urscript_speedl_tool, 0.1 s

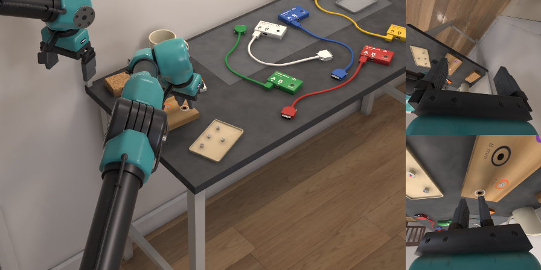R -44 1147 1404, 16 94 28, -90 2 44, 22. L -309 932 1261, 0 100 0, -89 0 45, 94. Camera 1207, 0 67 74, 100 0 0

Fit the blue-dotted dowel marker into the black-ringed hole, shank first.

speedl(in_tool([0.016, -0.195, 0.015, -0.02, 0.30, 0.00]), a=5) # right
rq_move(196) # right
speedl(in_tool([0.000, -0.001, 0.000, 0.00, 0.00, 0.00]), a=5) # left
rq_move(0) # left
